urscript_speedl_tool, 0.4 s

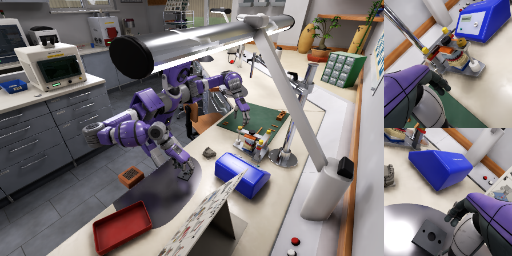R -54 636 631, 0 100 0, 91 0 -42, 59, tips 15 10 125, 23 84 126, 6 84 126, -10 40 66. L 290 599 1007, 0 100 0, -48 0 88, 75, tips 15 -1 125, 24 -92 126, 6 -92 126, -10 -40 66. Base. Camera 690, -1 54 84, 100 2 0

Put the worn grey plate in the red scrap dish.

speedl(in_tool([0.025, 0.014, 0.058, 0.00, 0.00, 0.06]), a=5) # right
rq_move(95) # right
set_thumb([0.000, 0.000, 0.000]) # right
set_index([0.000, 0.000, 0.000]) # right
set_middle([0.000, 0.000, 0.000]) # right
set_ring([0.000, 0.000, 0.000]) # right
speedl(in_tool([0.000, 0.000, 0.000, 0.00, 0.00, 0.00]), a=5) # left
rq_move(55) # left
set_thumb([0.000, 0.000, 0.000]) # left
set_index([0.000, 0.000, 0.000]) # left
set_middle([0.000, 0.000, 0.000]) # left
set_ring([0.000, 0.000, 0.000]) # left
set_base([0.000, 0.000, 0.000])
